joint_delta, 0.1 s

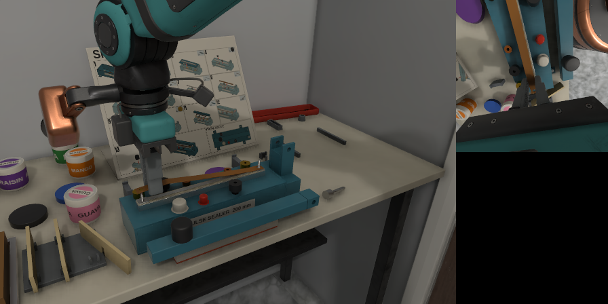R joints -33 -1 119 0 62 -70, 518 297 90, 0 0 -100, -97 -23 0, 14. Camera 33 313 379, 86 -24 -45, -27 -96 0

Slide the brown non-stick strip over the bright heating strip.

R500499502500498497486
